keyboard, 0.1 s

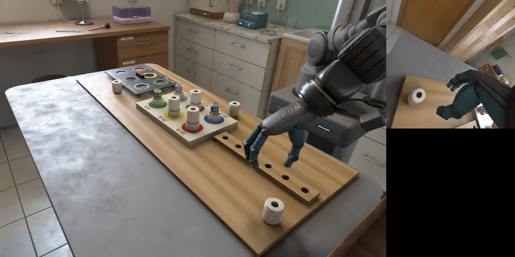R 151 289 377, 0 100 1, -100 0 2, 45, tips 12 10 104, 20 68 105, 5 68 105. Base. Camera 408, 2 52 86, 100 -4 0

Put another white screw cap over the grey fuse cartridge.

> d1 f9 s4 q2
